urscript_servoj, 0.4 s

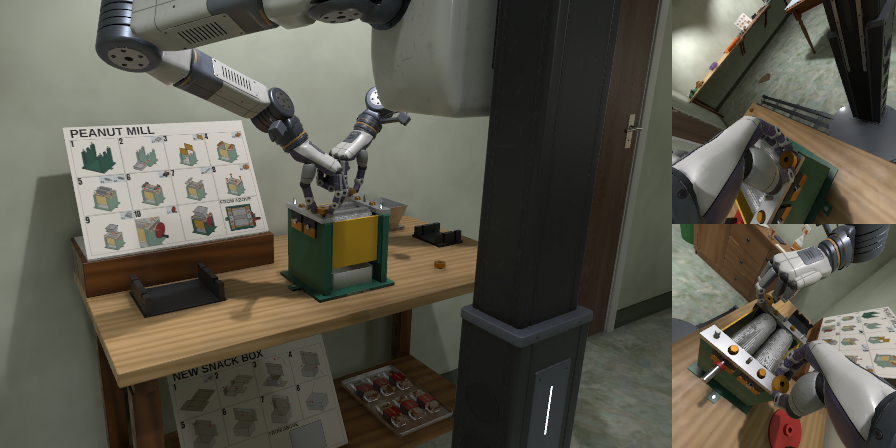R joints 67 40 -93 93 103 -49 -57, 480 -83 980, 0 0 -100, -12 99 0, 20, tips 15 29 124, 24 63 126, 6 65 125, -10 43 56, -22 42 51. L joints 77 40 -111 110 106 -45 -66, 355 70 981, 0 0 -100, 51 86 0, 20, tips 14 -30 124, 25 -64 126, 6 -65 125, -10 -43 56, -22 -42 51. Torso joints 876. Base. Camera -586 644 1261, 81 -52 -28, -54 -84 1
servoj([1.1715, 0.6994, -1.6155, 1.6242, 1.7922, -0.8545, -0.9862]) # right
rq_move(202) # right
set_thumb([0.015, 0.029, 0.124]) # right
set_index([0.024, 0.063, 0.126]) # right
set_middle([0.006, 0.065, 0.125]) # right
set_ring([-0.010, 0.043, 0.056]) # right
set_little([-0.022, 0.042, 0.051]) # right
servoj([1.3448, 0.7034, -1.9345, 1.9239, 1.8474, -0.7837, -1.1583]) # left
rq_move(203) # left
set_thumb([0.014, -0.030, 0.124]) # left
set_index([0.025, -0.064, 0.126]) # left
set_middle([0.006, -0.065, 0.125]) # left
set_ring([-0.010, -0.043, 0.056]) # left
set_little([-0.022, -0.042, 0.051]) # left
set_torso([0.876])
set_base([0.000, 0.000, 0.0000])

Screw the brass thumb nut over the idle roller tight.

servoj([1.0748, 0.7962, -1.5678, 1.8695, 1.0922, -0.7011, 0.0592]) # right
rq_move(240) # right
set_thumb([0.018, 0.047, 0.119]) # right
set_index([0.022, 0.053, 0.123]) # right
set_middle([0.006, 0.055, 0.121]) # right
set_little([-0.021, 0.042, 0.051]) # right
servoj([1.3366, 0.5314, -1.8850, 1.7537, 1.9758, -1.1690, -1.6713]) # left
rq_move(241) # left
set_thumb([0.016, -0.045, 0.119]) # left
set_index([0.022, -0.053, 0.122]) # left
set_middle([0.005, -0.056, 0.122]) # left
